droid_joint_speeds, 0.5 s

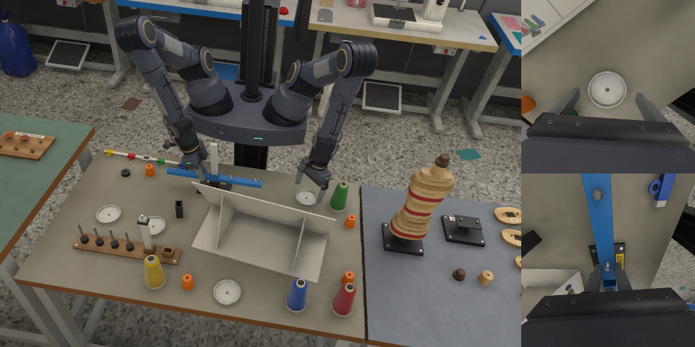R joints 3 47 0 131 -59 2 -34, 319 -116 66, 0 31 -95, -100 1 0, 24. L joints 10 44 -21 134 -24 -8 -46, 299 271 42, 9 -10 -99, -71 -71 0, 104. Torso joints 570. Base. Camera 1323 175 1099, -71 -6 -70, -14 99 6

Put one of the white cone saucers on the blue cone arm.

[0.02, -0.03, 0.04, 0.01, 0.01, 0.03, 0.00, 0.56, 0.03, 0.21, -0.01, -0.07, 0.02, -0.14, 0.00, 0.06, 0.000, 0.000, 0.000, 0.000]
